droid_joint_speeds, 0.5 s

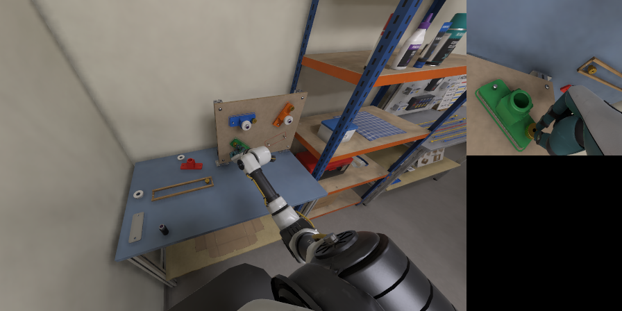R joints 15 23 96 26 -54 -153, 613 -383 1015, 98 -22 0, 9 42 -90, 0, tips 14 37 124, 18 51 126, 6 43 70, -10 41 62, -21 40 57. Torso joints 434. Base. Head -30 42. Camera 65 -46 1544, 64 -37 -67, -50 -87 0

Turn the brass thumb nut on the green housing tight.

[-0.03, 0.09, 0.00, 0.26, 0.11, 0.11, 0.78, 0.000, -0.015, -0.002, -0.002, 0.015, -0.003, -0.001, 0.000, 0.003, 0.000, -0.002, 0.005, 0.000, -0.001, 0.003, 0.000, 0.000, 0.000, 0.000, 0.00, 0.00]
